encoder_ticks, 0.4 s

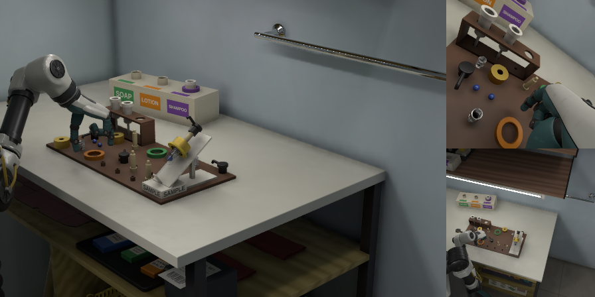R joints -4 2 136 -27 -101 39, 331 -313 843, 0 0 -100, 64 -77 0, 48, tips 15 4 124, 15 90 125, 6 44 74, -10 40 66, -22 39 59. Torso joints 298. Base. Camera -1283 -920 1469, 92 16 -35, 18 -98 0
1998,2067,3595,1741,902,2496,48,15,4,124,15,90,125,6,44,74,-10,40,66,-22,39,59,298,0,0,2048

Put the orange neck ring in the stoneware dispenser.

1984,2065,3584,1741,925,2506,40,15,9,124,15,85,125,6,44,74,-10,40,66,-21,39,59,298,0,0,2048
